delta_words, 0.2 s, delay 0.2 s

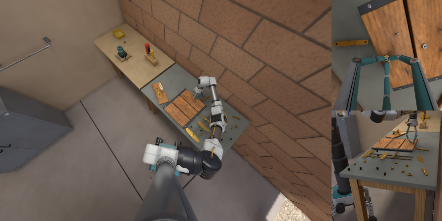R 318 1087 580, -1 100 0, -99 -1 11, 12, tips 0 -13 199, 11 6 198, -10 6 198. Base. Camera 1124, 0 93 36, 100 0 0

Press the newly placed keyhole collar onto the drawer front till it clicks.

R right 1 down 4 tipaway 0 close 12t500505499i495498499m504498499 B500500500
